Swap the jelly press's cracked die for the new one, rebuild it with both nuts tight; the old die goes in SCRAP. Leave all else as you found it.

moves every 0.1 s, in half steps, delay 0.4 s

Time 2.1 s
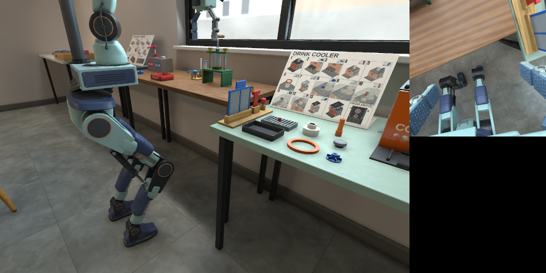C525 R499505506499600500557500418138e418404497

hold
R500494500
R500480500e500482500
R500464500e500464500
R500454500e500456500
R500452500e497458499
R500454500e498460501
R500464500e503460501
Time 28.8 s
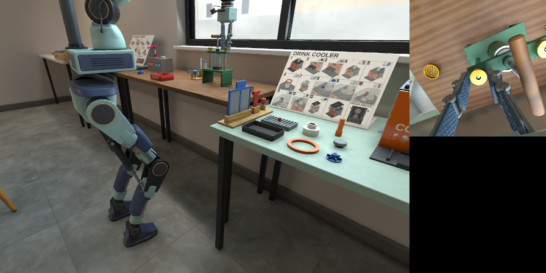C525 R530513569500600500442500582037e470422508

R500500500500598500500
R501500502500608500500
R501498502500612500500
R498500501501612502500
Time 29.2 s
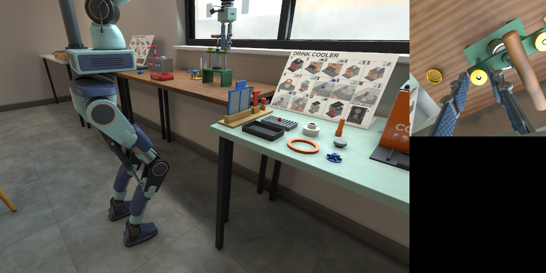C525 R530513569500600500458500591037e469422508

R500500500501612502500
R500500500500612500500
R500500500500612500500
R500500500500610500500
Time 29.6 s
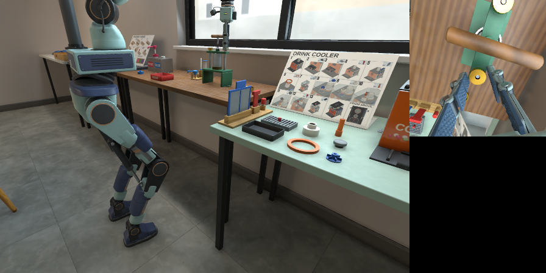C525 R530513569500600500533500594037e466419513

R500500500500612500500
R499500503500612500500
R498500501500610500500
R500500500500610500500
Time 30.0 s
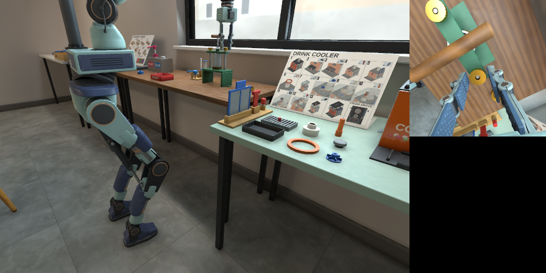C525 R529513569500600500592500538037e463417517

R500500500501610502500
R500500500501612502500
R500500500500610500500
R500500500500612500500
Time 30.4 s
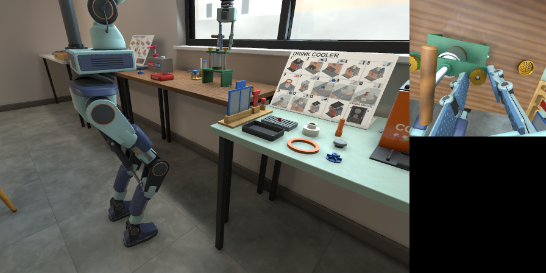C525 R529513569500600500590500457037e460416522

R500500500500610500500
R500502500500610500500
R500502500500612500500
R500500500500610500500
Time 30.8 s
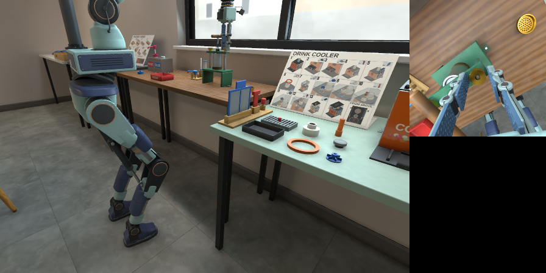C525 R529513569500600500529500404037e457416527

R500500500500612500500
R498500501500612500500
R498500501501610502500
R500500500501610502500
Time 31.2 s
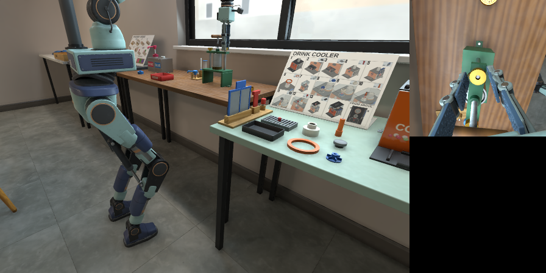C525 R529513569500600500449500414037e454416532

R502500499500612500500
R501500502500612500500
R498500501500610500500
R500500500500604500500
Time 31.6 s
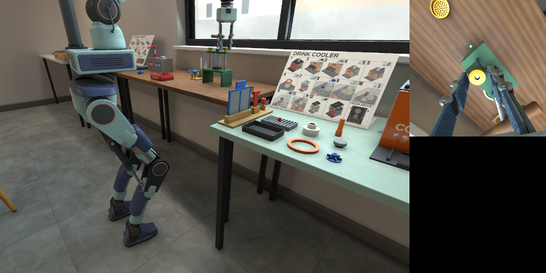C525 R529513569500600500402500480037e452417537

R500500500500592500500
R500502500500566500500
R500502500500532500500
hold
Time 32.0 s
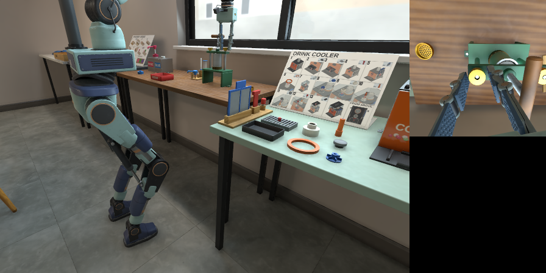C525 R529513569500600500420500560038e449419541

hold
R500500500500498500463
hold
R500500500500500500500
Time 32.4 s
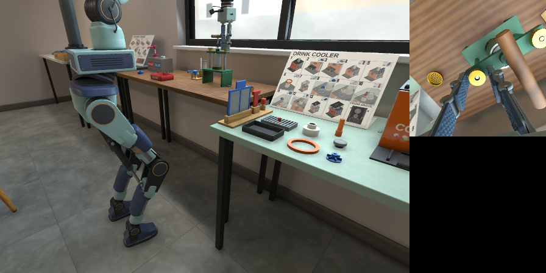C525 R529513569500600500458500591037e448420544

hold
hold
hold
R499500503500482500500
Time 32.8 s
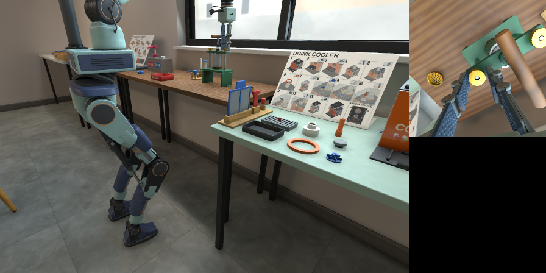C525 R530513569500600500457500591029e448420544

R499498503500448500500
R499498503500420500500
R499498503500400500500
R499498503500390500500
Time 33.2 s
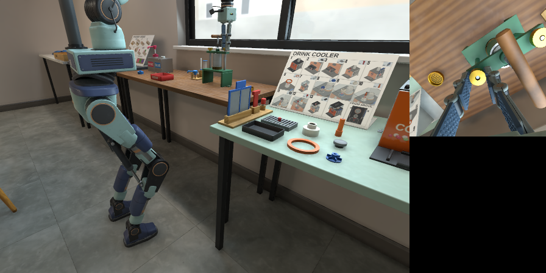C525 R530513569500600500458500591027e448420544

R499498503500388500500
R499498503500388500500
R499498503499388498500
R498498501501388497500
